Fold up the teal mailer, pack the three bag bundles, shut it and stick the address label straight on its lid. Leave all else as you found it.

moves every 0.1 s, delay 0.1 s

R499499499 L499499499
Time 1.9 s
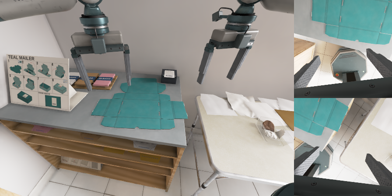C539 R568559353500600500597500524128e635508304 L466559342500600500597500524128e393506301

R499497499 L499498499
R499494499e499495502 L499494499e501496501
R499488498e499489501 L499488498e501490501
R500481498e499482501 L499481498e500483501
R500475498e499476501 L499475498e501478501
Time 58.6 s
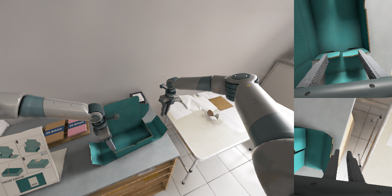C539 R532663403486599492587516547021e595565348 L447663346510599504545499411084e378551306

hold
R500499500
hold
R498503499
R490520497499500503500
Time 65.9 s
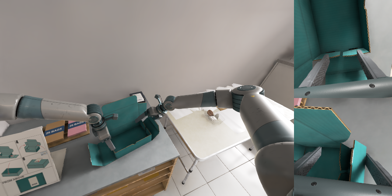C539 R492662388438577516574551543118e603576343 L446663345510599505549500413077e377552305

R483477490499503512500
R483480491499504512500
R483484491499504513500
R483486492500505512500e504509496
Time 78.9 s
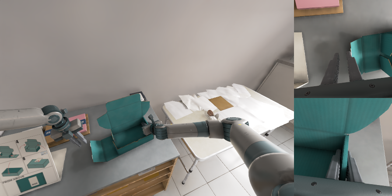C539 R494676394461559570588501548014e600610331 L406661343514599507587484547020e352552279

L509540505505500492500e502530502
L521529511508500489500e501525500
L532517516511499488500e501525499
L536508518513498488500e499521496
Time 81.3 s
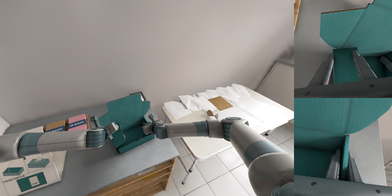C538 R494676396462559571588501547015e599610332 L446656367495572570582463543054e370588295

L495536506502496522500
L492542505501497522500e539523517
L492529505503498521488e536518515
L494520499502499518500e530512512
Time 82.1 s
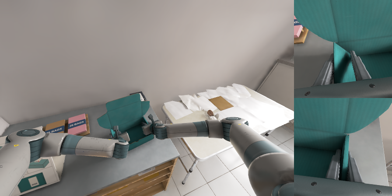C539 R494676394461560570588501547014e599610331 L445672368463559571588498547041e393599305

L492505496500500501486
L491502495
L491500495
hold
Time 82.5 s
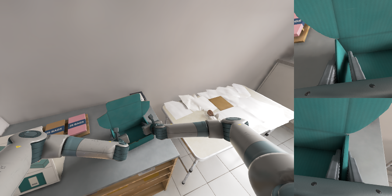C539 R494676394461559570588501548014e599610331 L443674367462559572588500547026e393600304

hold
hold
L496499499500499500487
hold
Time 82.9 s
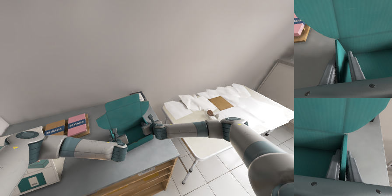C539 R493676394461559570588501548014e599610331 L442674366463559572589499546026e391600303

hold
hold
L499499499500500500493
L499499499500500500493
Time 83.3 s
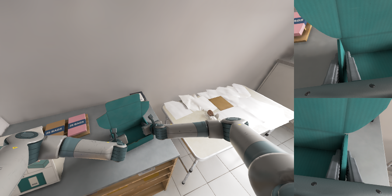C539 R494676394461559570588501548014e599610331 L442674366462559571588499547015e391600303

L500499499500500500495
L501499499500500500495
hold
hold
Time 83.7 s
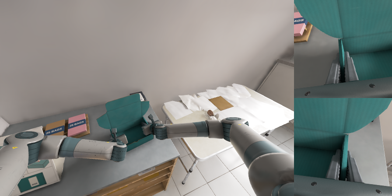C539 R494676394461559570588501548014e600610331 L441674366462559571588500547009e391599303

hold
hold
L501505500502501500509
L501512499504501501500e507509499
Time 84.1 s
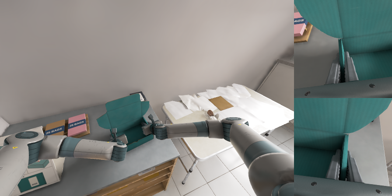C539 R494676394461559570588501548014e600610331 L441674366462559571588500547009e391599303

L501516499506500503500
L501520499506500504509
L501519499
L500516499507501504500
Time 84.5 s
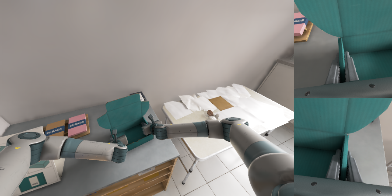C539 R494676395461559570588501548014e599610331 L441676367461558572588500547010e392601304

hold
hold
hold
hold
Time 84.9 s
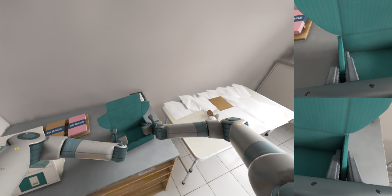C538 R494676395461559570588501548014e599610332 L441677367462559571588500547010e392601304

hold
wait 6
R501509501506500502504 L499513500509500505510
R502513501509501504510 L498513500509501506514
R503515502510501502500 L496513499508500509500
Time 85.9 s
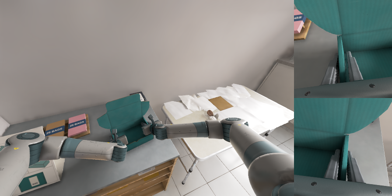C538 R493676395460558571588501548024e599611332 L442677367463560571588499547024e392601304

R505517502510500499500 L494513498508500512500
L494514498
R505515501508501500508 L495511498508500509508
R502502500501501503500 L497498499505500503500
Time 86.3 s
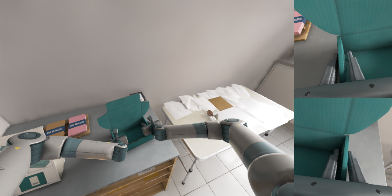C538 R494676396462556573587496549032e598612332 L441677368461559571589503546032e392601305

R501486499494502504504e506488506 L499482500502499498504e493490501
R502468496490502501500e507470515 L501464497497499495500e486476504
R504449493488501497504e505454523 L503449494492499493504e481462505
R507444486483500492500 L505444488485500491500e477455504
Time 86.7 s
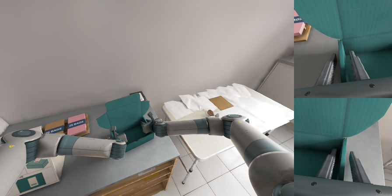C539 R495671394463563569588501547040e600607331 L441671365463564568588501547040e390597303

R510447484481498489500 L502447485482500490511e475455501
R515457486483494487500 L484457485483500490500e465458490
R521467488486489486503 L465468486485501491512e455462478
R527476490489485486500 L447477487487501493500
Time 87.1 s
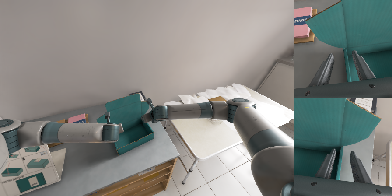C539 R498656391469578555587500549043e601590340 L440656362470578555588500547063e382584304

R532480491491482486500 L438483487488501493511
R534483491492481486500 L434486488489501494500
R535484492493481487503 L433490493490501494511e453476455
R535484493493481487500 L436495506490501495500e466480465
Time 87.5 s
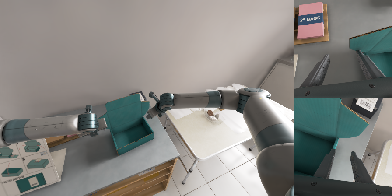C539 R507649388472586542576493565046e607577341 L421651358477586545589500546085e365575292

R535485494493481487500 L439501520490501495512e478482477
R535484494492481487500 L443505532490500495500
R535485493492481486503 L445507538490500494511
R535484493492480486500 L445507540490500494500
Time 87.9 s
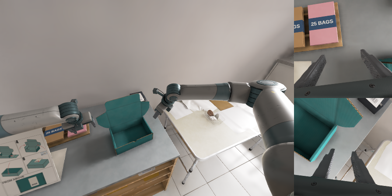C539 R518645387478593530559489580049e612567340 L402651364482592535589501545108e356568283

R535484493493480486500 L446507540491501495511
R535484493493480487500 L446507540491501495500
R533485493493482487500 L447508539491501495509
R524489495495487491500 L449512538491501495500
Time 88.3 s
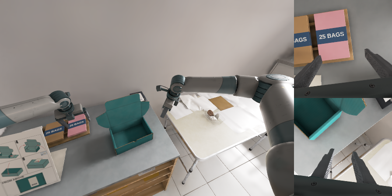C539 R529640385486597519539488591049e615561338 L385654377488596524590500544128e358568285

R514493497 L454515534492501496500
L468513523
L482508512498500499500
hold
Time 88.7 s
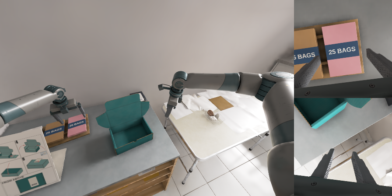C539 R534638384491598515530489595049e616558337 L372658387493599516590499543128e366571293

hold
hold
L501500499
hold
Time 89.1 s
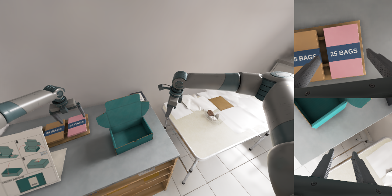C539 R534638384491598515530489595049e616558337 L371658388493598516590499544128e367572294

hold
hold
hold
hold
L501520500e510510507
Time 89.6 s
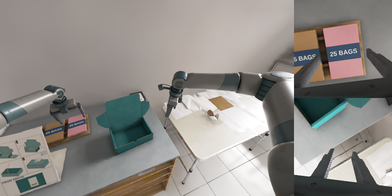C539 R534638384491598515530489595049e616558337 L371659388493598516590500544128e367572294

L501539501
L501549501
L500545500
L500529499
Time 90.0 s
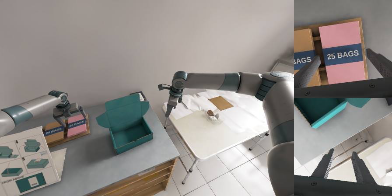C539 R534638384491598515530489595049e616558337 L371669388493599515590500544128e370576296

L500516498
L500505498500500500500
hold
hold
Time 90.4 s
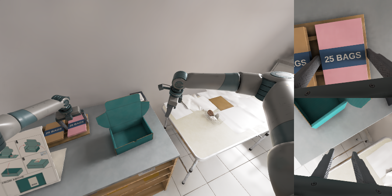C539 R534638384491598515530489595049e616558337 L371675388493599516590500544128e372581296

L500499499500500500466
hold
hold
hold
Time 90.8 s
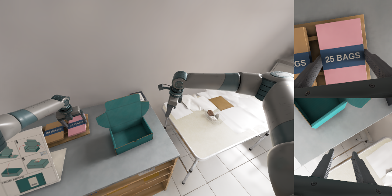C539 R534638384491598515530489595049e616558337 L371675388493599515590500544106e372581297

L500497498
L500489499
L501478498
L503459497500501500500
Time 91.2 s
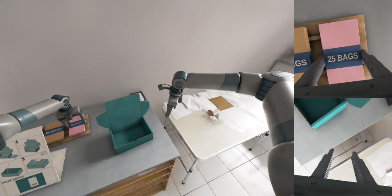C539 R534638384491598515530489595049e616558337 L371674388493599515590500544096e372581296

L507443493500504500500e484468493
L517436486500509500500e479463488
L529436477500515500500e476464483
L538443468500520500500e475468479
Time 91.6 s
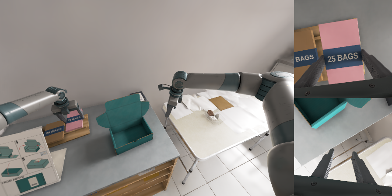C539 R534638384491598515530489595049e616558337 L374658386493598516592500539096e367572294

L544450461500523500500
L546463453499523500500
L545475445499522499500
L542490438499519499500e478494471
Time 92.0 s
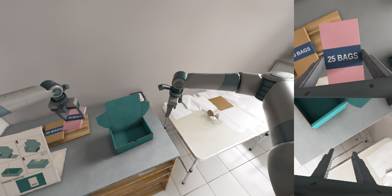C539 R534638384491598515530489595049e616558337 L387643375496598518599501516096e358563286

L539502434499516499500e479499470
L536512431499515499500e482504472
L535517430499514499500e484508473
L534520429499514499500e485510473
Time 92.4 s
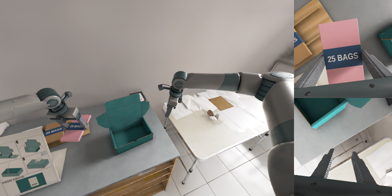C539 R534638384491598515530489595049e616558338 L399644356500598518600501499096e351561276

L536520431499513499500
L541519437499515499500
L547518447499517499500
L553514469499520499500
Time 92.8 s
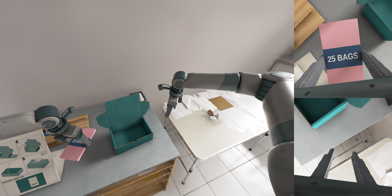C539 R534638384491598515530489595049e616558338 L410650335503598518599500484096e346565268

L557511490499523500500
L560508511499526500500e530505548
L563506524500527500500
L565504532500527500500
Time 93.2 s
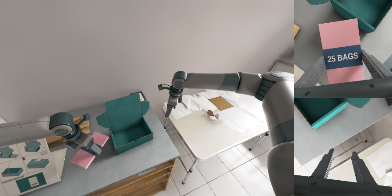C539 R534638384491599515530489595049e616558338 L427654332507599516592500460096e351568276

L566502535500527500500
L566502536500527499500
L566502537501526499500e553503550
L566503537501526499500
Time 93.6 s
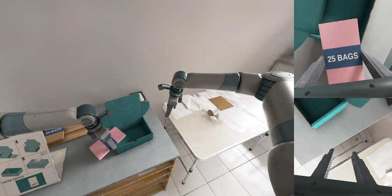C539 R534638384491599515530489595049e616558338 L448655343511599512576499435096e365569293

L566502537501526500500
L565502536501526500500
L561502533501525499500
L544501523501518499500
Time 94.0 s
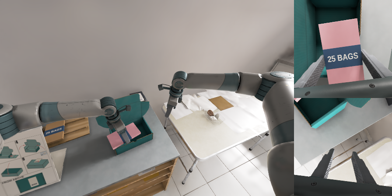C539 R534638384491598515530489595049e616558337 L468656355514599508555499416096e383570308

hold
hold
hold
hold
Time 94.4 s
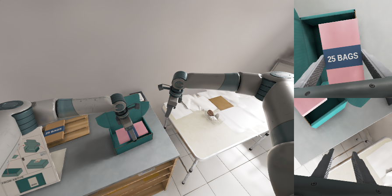C539 R534638384491598515530489595049e616558337 L476657360516599507544499410096e393572313

hold
hold
L500499499
L499499499
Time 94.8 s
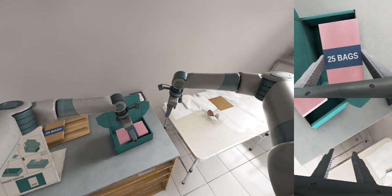C539 R534638384491598515530489595049e616558337 L477657360516598507544500410096e393572313

hold
L498498499
hold
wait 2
L494512510e504505501
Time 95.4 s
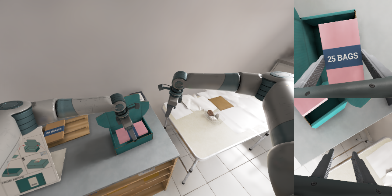C539 R534638384491598515530489595049e616558337 L476657360516598507544500410096e393572313

L489525519
L489542519
L492550512
L496550505
